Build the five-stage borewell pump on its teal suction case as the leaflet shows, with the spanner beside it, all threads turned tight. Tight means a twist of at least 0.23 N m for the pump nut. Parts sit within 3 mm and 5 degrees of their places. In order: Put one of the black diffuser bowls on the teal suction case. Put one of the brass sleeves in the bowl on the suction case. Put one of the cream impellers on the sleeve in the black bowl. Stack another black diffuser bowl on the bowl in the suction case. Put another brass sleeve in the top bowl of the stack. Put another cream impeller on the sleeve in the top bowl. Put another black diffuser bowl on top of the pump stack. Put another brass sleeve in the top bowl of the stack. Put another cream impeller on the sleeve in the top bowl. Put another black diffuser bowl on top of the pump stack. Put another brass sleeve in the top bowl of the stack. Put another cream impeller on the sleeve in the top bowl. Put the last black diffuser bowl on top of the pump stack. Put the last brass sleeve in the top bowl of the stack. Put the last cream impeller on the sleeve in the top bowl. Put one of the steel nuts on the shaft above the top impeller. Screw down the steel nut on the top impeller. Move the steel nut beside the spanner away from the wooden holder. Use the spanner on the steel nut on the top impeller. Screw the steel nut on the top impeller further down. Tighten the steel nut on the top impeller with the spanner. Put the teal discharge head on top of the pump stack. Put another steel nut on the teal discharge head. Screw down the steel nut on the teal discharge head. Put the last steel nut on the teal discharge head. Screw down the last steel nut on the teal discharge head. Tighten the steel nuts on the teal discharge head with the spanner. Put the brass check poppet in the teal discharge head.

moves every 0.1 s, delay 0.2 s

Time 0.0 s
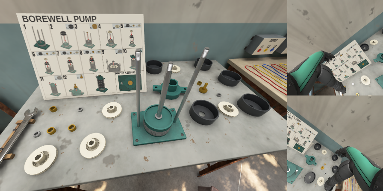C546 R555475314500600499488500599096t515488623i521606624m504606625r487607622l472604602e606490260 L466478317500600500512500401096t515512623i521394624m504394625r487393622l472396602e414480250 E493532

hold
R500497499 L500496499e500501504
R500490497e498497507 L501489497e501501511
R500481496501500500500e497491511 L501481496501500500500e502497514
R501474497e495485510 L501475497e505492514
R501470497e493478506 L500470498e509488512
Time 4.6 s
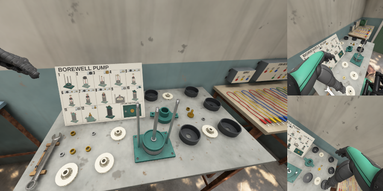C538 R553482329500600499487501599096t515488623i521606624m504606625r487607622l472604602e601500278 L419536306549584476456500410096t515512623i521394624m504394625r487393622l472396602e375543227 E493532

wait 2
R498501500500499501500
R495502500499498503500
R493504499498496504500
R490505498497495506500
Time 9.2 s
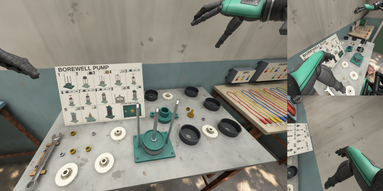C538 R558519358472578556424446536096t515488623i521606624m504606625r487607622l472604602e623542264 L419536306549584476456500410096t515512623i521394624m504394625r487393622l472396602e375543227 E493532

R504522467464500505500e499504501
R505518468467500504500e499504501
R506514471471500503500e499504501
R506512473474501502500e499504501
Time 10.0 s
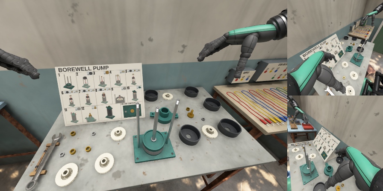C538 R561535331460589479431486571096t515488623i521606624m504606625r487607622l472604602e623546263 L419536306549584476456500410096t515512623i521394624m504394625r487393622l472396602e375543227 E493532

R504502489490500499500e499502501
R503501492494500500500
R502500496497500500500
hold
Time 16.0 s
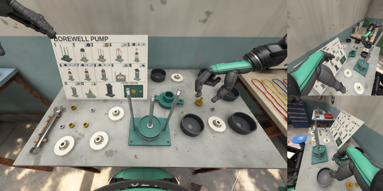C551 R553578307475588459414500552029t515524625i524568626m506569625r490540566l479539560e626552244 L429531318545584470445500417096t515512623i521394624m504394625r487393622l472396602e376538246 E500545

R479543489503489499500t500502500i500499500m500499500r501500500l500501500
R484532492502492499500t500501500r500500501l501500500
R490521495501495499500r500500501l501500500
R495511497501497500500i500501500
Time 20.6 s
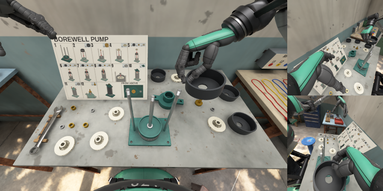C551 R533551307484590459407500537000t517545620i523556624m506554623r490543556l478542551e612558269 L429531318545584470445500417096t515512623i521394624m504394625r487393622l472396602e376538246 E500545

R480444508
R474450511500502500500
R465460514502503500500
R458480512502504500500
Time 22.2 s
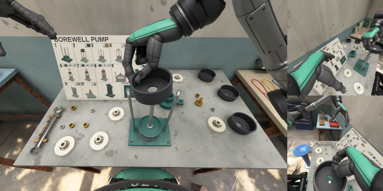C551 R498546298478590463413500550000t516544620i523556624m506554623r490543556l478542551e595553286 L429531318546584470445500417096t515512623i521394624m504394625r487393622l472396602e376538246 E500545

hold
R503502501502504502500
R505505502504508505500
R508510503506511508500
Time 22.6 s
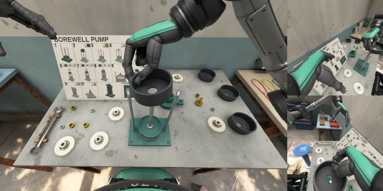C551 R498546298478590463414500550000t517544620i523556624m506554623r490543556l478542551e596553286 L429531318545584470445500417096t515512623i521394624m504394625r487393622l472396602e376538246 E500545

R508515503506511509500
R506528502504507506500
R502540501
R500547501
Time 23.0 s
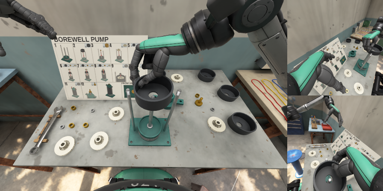C551 R500551300464589474423486562000t517544620i523556624m506554623r490543556l478542551e604558278 L429531318546584470445500417096t515512623i521394624m504394625r487393622l472396602e376538246 E500545

R500548501
R500547500t504538473m498478485
R501547499
R501546500
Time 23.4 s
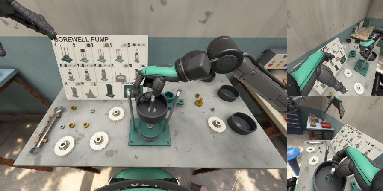C551 R501571300463589475423486562000t516544620i523556624m506554623r490543556l478542551e609565268 L429532318546584470445500417096t515512623i521394624m504394625r487393622l472396602e376538246 E500545

R500544500
R500534500
R500523500
R500513501
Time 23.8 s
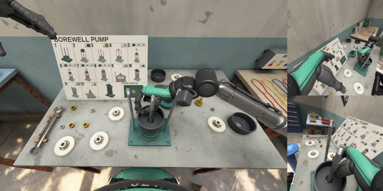C551 R500589300463589474423486562000t516544620i523556624m506554623r490543556l478542551e610570261 L429531318545584470445500417096t515512623i521394624m504394625r487393622l472396602e376538246 E500545

R500508500
R500503500
R500501500500501500500
R500500500
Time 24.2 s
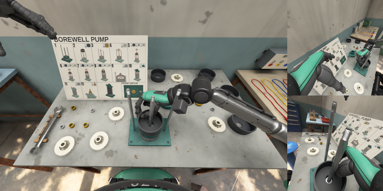C551 R501595300463589475423486562000t516544620i523556624m506554623r490543556l478542551e610572259 L429531318545584470445500417096t515512623i521394624m504394625r487393622l472396602e376538246 E500545

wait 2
R500501500
R501503500t504538474i495473483
R501504500
R500504500
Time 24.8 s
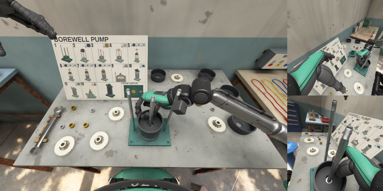C551 R500595300463589475423486563000t516544620i523556624m506554623r490543556l478542551e610573258 L429531318545584470445500417096t515512623i521394624m504394625r487393622l472396602e376538246 E500545

R500504501
R499502501501500501500
R500501500501500502500
R501500499502500502500
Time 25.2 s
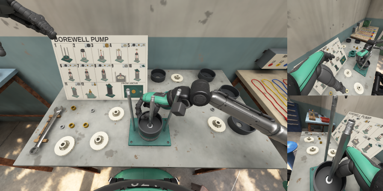C551 R501597300463589475423486563000t516544621i522555624m506554623r490543556l478542551e610573257 L429531318545584470445500417096t515512623i521394624m504394625r487393622l472396602e376538246 E500545

R501502499501500502500
R500503499
R500505499
R500499500
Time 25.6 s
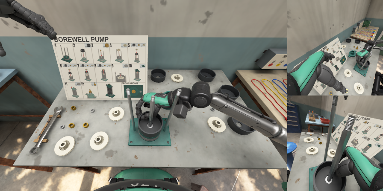C551 R501597300460589477424482562000t516544621i522555624m506554623r490543556l478542551e611573256 L429531318545584470445500417096t515512623i521394624m504394625r487393622l472396602e376538246 E500545

hold
hold
hold
hold
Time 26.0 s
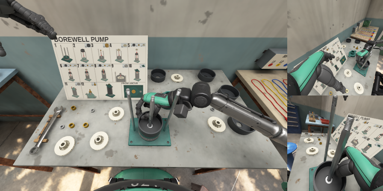C551 R501597300460589476424482562000t516544621i522555624m506554623r490543556l478542551e611573256 L429532318545584470445500417096t515512623i521394624m504394625r487393622l472396602e376538246 E500545

hold
Rt501521489i498485493m499488493
R500500500t499500500i500499500m500499500
Rt500499500i500501500m500501500
Rt500499500i499502500m500501500
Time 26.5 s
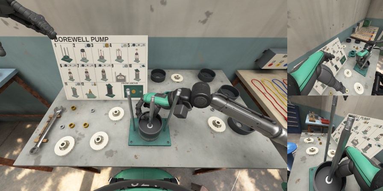C551 R501597300460589476424482562000t516543621i523556624m506554623r490543556l478542551e611573256 L429531318545584470445500417096t515512623i521394624m504394625r487393622l472396602e376538246 E500545

Rt500499499i500502499m500502499
Rt500498500i500502500m500502500
Ri500502500m500502500
Ri500501500
Rt499496501m500502500r500499502l500499501
Rt499494502i501501501m500503501r500500504l501498505
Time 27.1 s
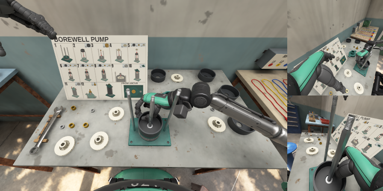C551 R501597300460589476424482562004t516540621i522560624m506558624r490543556l478542551e611573256 L429531318545584470445500417096t515512623i521394624m504394625r487393622l472396602e376538246 E500545

Rt499494502m500503501r500499504l500498504
Rt500495502i501501501r500497504l500499502
Rr500498504l500500502
Rt500497501r500499503
hold
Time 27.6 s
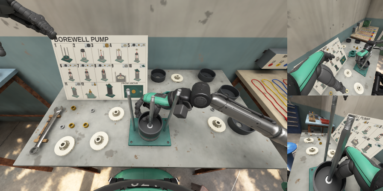C551 R501597300460589476424482562012t515534623i524561625m507561624r490541561l478540555e611573256 L429531318545584470445500417096t515512623i521394624m504394625r487393622l472396602e376538246 E500545

Rr500500501l501500502 Li499500500m500507500r500502500
Rt501498501 Li497500500m500533494r500520501l501508504
Li495500500m501555473r501551487l503537506
Rl500499501 Lm502549457r502561457l507561486
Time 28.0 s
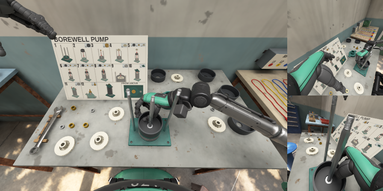C551 R501597300460589476424482562014t514532624i524561625m507561624r490540564l479540558e611573256 L429531318545584470445500417096t515512623i520394624m504407625r487400622l472398603e376538246 E500545

Li497500500m502526462r502540448l506552460
Rt502499500 Ll504524456
Lm500502493r501501488l500503475
Lm500500495r500500498l500500492
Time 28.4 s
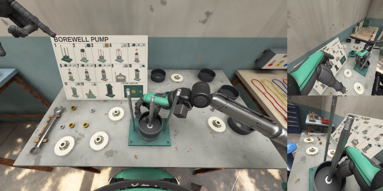C551 R501597300460589476424482562014t514532625i524561625m507561624r490540564l478539558e611573256 L429531318545584470445500417071t515512623i515395624m506456580r490460571l479462571e376538246 E500545

R500498499t502499500 L500501499t500498501i500507502m500500496r500500496l500499495
R500490499501500500500 L498508498500503500500t500492501i500512501
R502480499 L497518496501508501500t500488501i500515501
R511474503500501500500t502498500 L495531494501513501500t500487501i500511500
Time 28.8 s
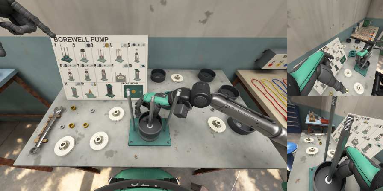C551 R501596300460589476424482562014t515533624i524561625m507561624r490540564l478539559e611573256 L429533318545584470444500417066t515510624i515402626m506457575r490460566l478461560e376538245 E500545

R522472508498502500500 L495539492502516502500i500511500
R535472515498502500500t500499500 L496542490502518502500i500512500
R543473519497502500500m500501501r500500501 L498542489502518502500t500497498i500511500
R548473521497503499500i500501500l501500501 L501544488501518501500t500492499i500511500
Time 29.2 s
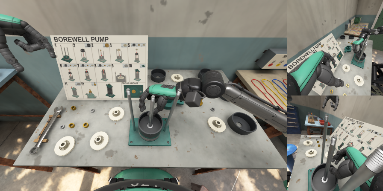C551 R507587303460588476425483563015t517531624i524561625m507561624r490540564l478539559e614568257 L427545316537585464430500428045t515496626i515416626m506457575r490460566l478461559e376539243 E500545

R548472521497504499500t499500500r500500502 L503547486500517500500t500489500i500505500
R548471518497504499500r500500501 L507548483499517500500t500488500i500504500
R548471515496503500500 L510549481499518500500t500489500
R548469509496504499500 L512549481499518500500t500497500i500507499
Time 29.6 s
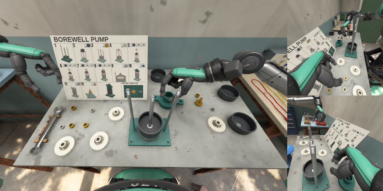C551 R528574312459588475428486568016t515531624i524562625m507562625r490540566l479539559e623555250 L428566309525586456413500451028t515486625i515428626m506457574r490460566l478461559e376543242 E500545

R548467503496505498500 L512549484499518500500t501479495i503525492m500500498r500499498l501500498e505518506
R546465492496506498500 L511548488499518500500t500497500i500499500m500499500r500499500l501500500
R543465486496507497500 L509546491499518500500i499491502r500500501
R542465491495506498500 L508544493499517500500t499507502m500500501
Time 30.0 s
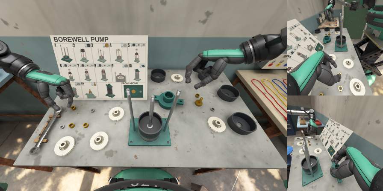C551 R548560313458587473433491574016t515531624i524562625m507562625r490540566l479539559e629541241 L432586303513585449403500474006t516470623i517443622m506457573r490460565l479460558e378551244 E500545

R544465502495506499500 L506540494499516500500
R545468512495505501500 L505531497499512500500
R543472516495505501500 L503520499499507500500
R534480515495503501500e498540527 L502511500500504500500
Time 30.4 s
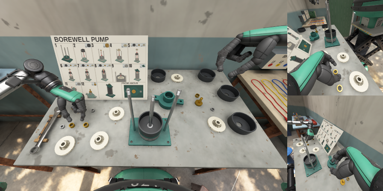C551 R563548312458586472439496579016t515531624i524562625m507562625r490540566l479539559e630525232 L434601301503584446400500495019t515477624i515430625m506456574r490460566l479461559e382559249 E500545

R523486511496502501500e496532526 L501506500
R511493506e497518515 L500502500500501500500
L499501499
hold
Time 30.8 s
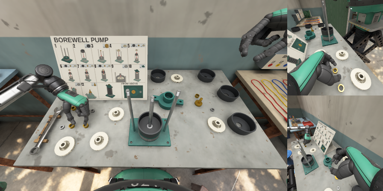C551 R575540318455584469443499582016t515531624i524562625m507562625r490540566l479539559e629536239 L434606300500584446400500500019t515477625i515430625m506456574r490460566l479461559e384563251 E500545

L500500500
hold
hold
hold
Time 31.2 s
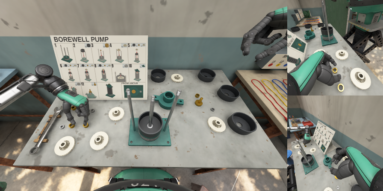C551 R576540318455584469443500582016t515531624i524562625m507562625r490540566l479539559e629538241 L434606300500584446400500500019t515477625i515430625m506456574r490460566l479461559e385563251 E500545

L501501500
L502503501
L502504502
L502504502
L502505502
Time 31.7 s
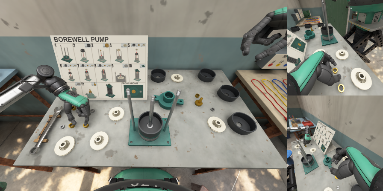C551 R576540318455584469443500582016t515531624i524562625m507562625r490540566l479539559e629538241 L435607301500584445400500500019t515477625i515430625m506456574r490460566l479461559e385564251 E500545

L502505501
L502505501
L502505501
L502505500
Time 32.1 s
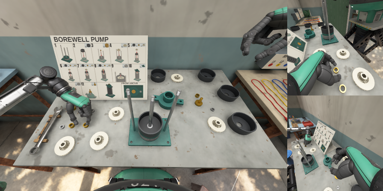C551 R575540318455584469443500582016t515531624i524562625m507562625r490540566l479539559e629538241 L436609301500584445400500500019t515477625i515430625m506456574r490460566l479461559e386565252 E500545

L502504500
L502504499
L502505499
L502505499
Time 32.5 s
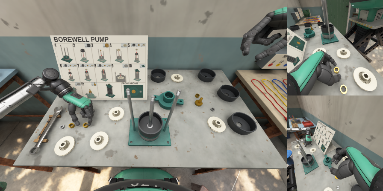C551 R575540318455584469443500582016t515531624i524562625m507562625r490540566l479539559e629538241 L437611302500584446400500500019t515477625i515430625m506456574r490460566l479461559e387566253 E500545

L503505500
L503505500
L502505499
L500500500
